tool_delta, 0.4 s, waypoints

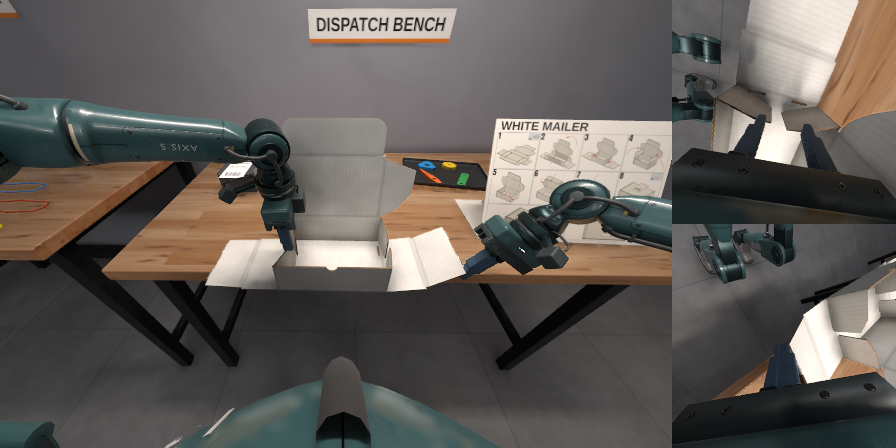R 263 372 289, -56 83 0, -81 -55 20, 0. L -103 334 362, 2 99 10, -4 -10 99, 50. Base. Head 1 40. Camera 1199, 0 64 77, 100 0 0

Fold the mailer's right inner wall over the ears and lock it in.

R513581474497501481515 L505500516503502500502 B500500500 E500500
